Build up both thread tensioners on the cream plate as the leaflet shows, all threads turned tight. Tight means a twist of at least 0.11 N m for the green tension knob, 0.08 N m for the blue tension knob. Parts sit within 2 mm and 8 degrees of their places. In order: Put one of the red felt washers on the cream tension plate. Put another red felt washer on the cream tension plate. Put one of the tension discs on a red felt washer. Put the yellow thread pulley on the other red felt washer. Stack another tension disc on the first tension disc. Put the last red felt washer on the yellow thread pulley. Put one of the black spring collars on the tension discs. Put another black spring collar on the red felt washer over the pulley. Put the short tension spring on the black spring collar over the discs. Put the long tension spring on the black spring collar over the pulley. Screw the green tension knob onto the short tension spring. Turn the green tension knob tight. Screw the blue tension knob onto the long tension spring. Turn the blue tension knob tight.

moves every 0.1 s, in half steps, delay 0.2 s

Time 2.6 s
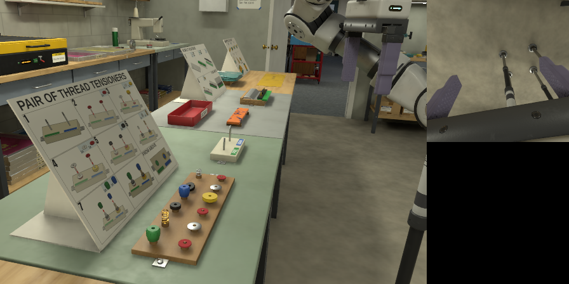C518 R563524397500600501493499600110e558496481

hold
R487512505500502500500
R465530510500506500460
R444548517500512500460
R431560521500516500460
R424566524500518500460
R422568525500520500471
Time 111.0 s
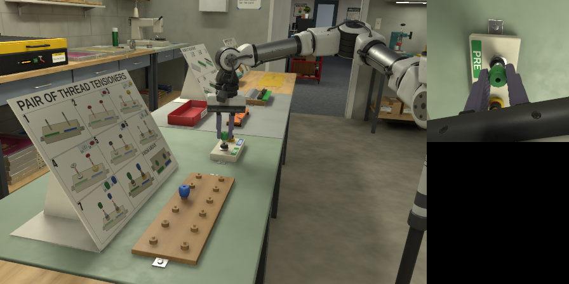C518 R513585511501600500400501506023e601510519

R498502501498542501500e505520509
R499502503499540503500
R499502503499540503500
R498502501500538500510
R498502501500534500500
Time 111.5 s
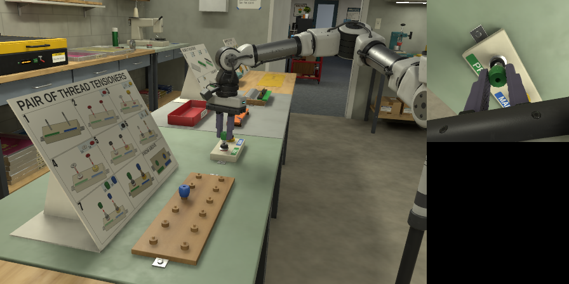C518 R513585511500600500416500555023e601510520

R498502501501520502500
R498502501501466502500
R501502502500410500500
R501500502500384500500
R500500500503382501500
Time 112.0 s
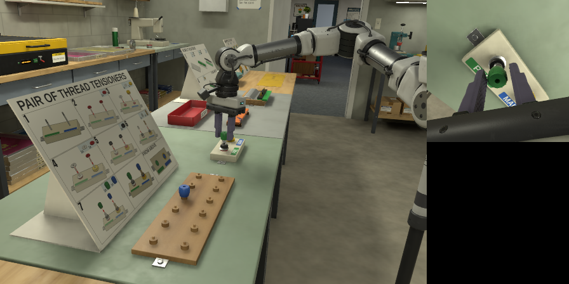C518 R513585511500600500416500554033e601509519

R500500500503382501500
R500500500502380499500
R500500500502380499500
R500500500500382500500
R500500500500382500500
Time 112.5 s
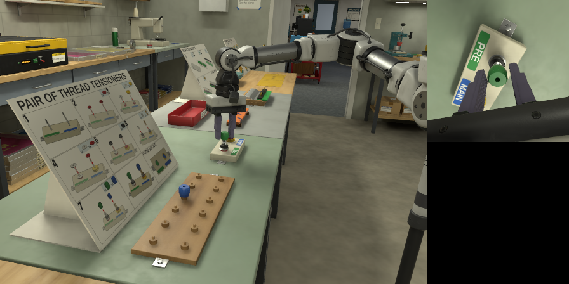C518 R513585512500600501422500438033e602516522

R500500500502382499500
R500500500502382499500
R500500500500380500500
R500500500500380500500
R500500500500382500500
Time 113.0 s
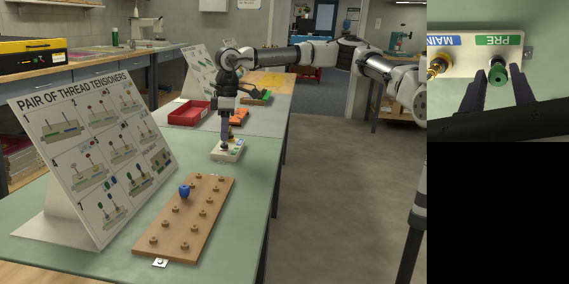C518 R513585512500600501510501401033e602520523

R500502500502382499500
R500502500503382501500
R499500498500382500500
R500500500500382500500
R500500500502380499500
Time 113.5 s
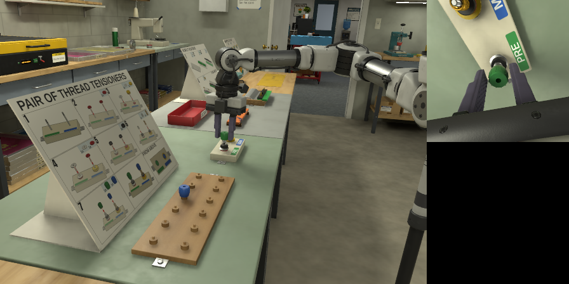C518 R513585512500600501594500466033e602524523

R500500500502380499500
R500500500500382500500
R500500500500388500482
R500500500500420500500
R500500500502456499500
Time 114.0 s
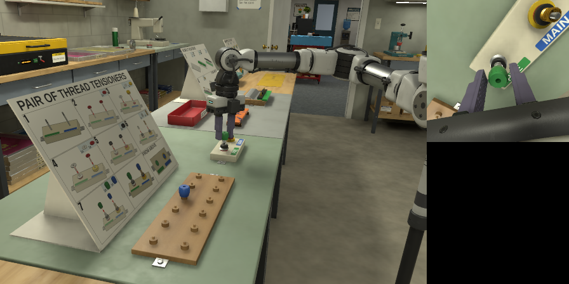C518 R513585512500600500572500569033e602527524

R500500500502480499500
R500500500500494500500
hold
hold
hold
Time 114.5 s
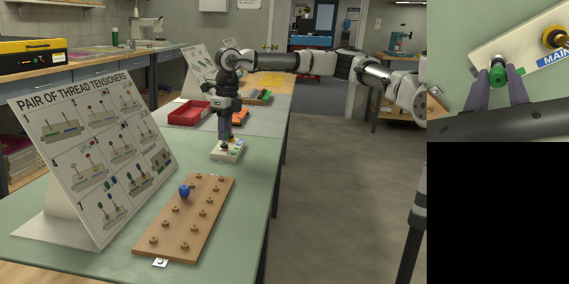C518 R513585512500600501547499588024e602528524

hold
R500500500500550500500
R500500500498600501500
R500500500498618501500
R500500500498618501500e500500500
R500500500498618501500
R500500500498618501500
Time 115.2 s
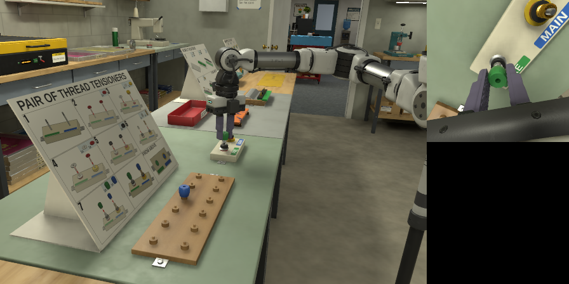C518 R513585512500600501593499536024e602527524

R500500500498618501500
R500500500499620503500
R498500501499620503500
R498500501499618503500
R498500501499618503500
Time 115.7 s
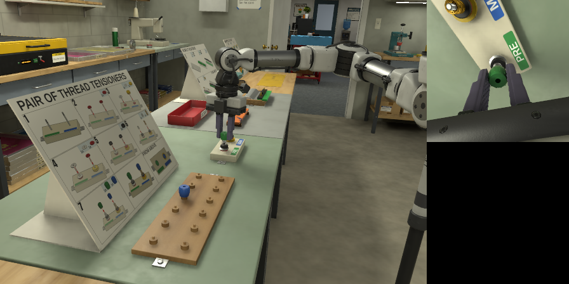C518 R513585512500600501573500432024e602524523

R498500501498620501500
R498500501498620501500
R498500501498618501500
R498500501500618500500
R498500501498618501500e501488497
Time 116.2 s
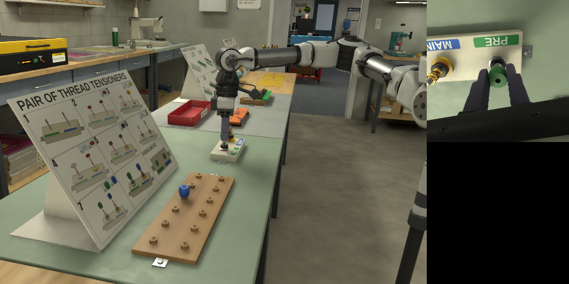C518 R513586511500600500481500402024e602520523

R498500501498620501500
R498500501498620501500
R498500501498618501500
R499500503498618501500
R499500503498620501500
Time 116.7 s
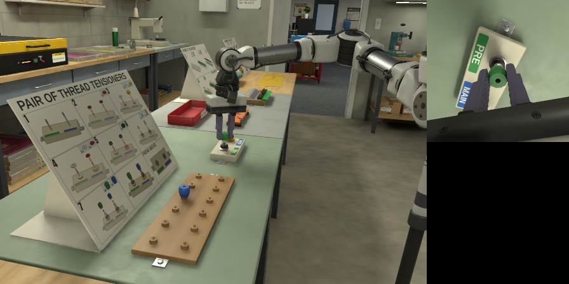C518 R513586511500600501403500474024e602515521

R499500503499614503510e498484494
R498500501501580502509
R498500501500536500500
R499500503500470500500
R499500503501410502500
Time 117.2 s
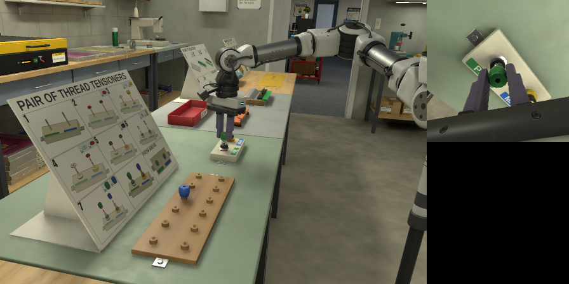C518 R513586511500600501426500567024e601510520

R500502500501384502500
R502500499502382499500
R502500499502382499500
R500500500500380500500
R500502500500380500500
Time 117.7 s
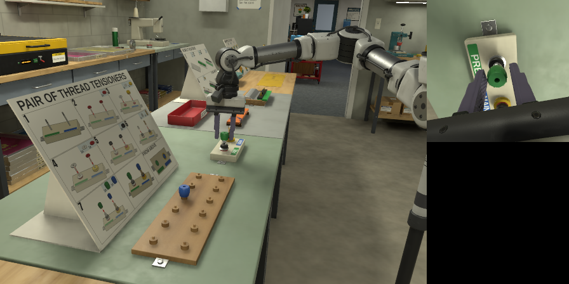C518 R513586512500600501400500501033e602514521

R500500500503382501500
R500500500503382501500
R500500500502382499500
R500500500502382499500
R500500500500382500500
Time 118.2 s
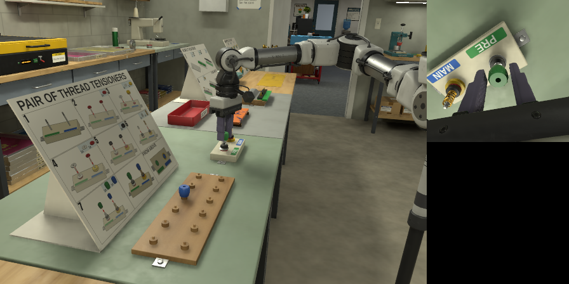C518 R513586512500600501456500410033e602519522

R500500500500380500500
R500500500502380499500
R500500500502382499500
R500500500500382500500
R500500500500382500500
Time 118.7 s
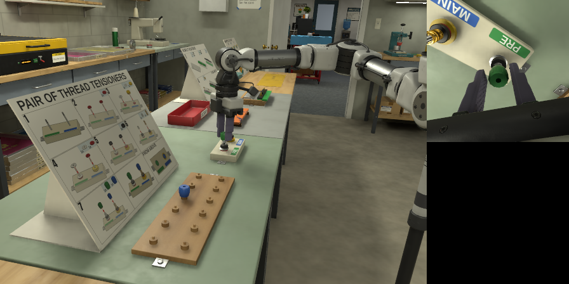C518 R513586512500600501570501429033e602524523

R500502500502382499500
R500500500502380499500
R500500500500380500500
R500500500500382500500
R500500500502388499482
